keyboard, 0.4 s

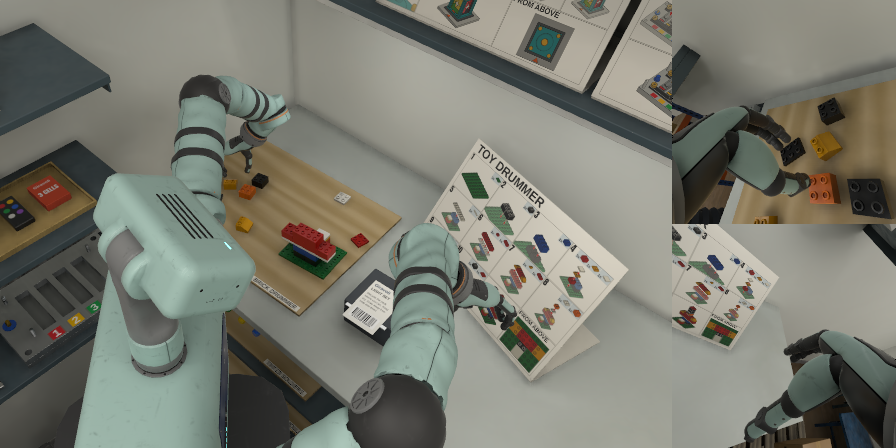R 215 815 565, 0 100 0, 100 0 10, 81, tips 13 -10 103, 18 89 104, 3 90 105. L -236 1056 1176, 0 100 -1, 99 0 11, 42, tips 13 -12 104, 18 -66 105, 3 -67 105. Base. Camera 1140, 1 73 69, 100 -1 0

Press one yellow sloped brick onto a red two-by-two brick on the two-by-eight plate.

L> a19 f29 w22 e5
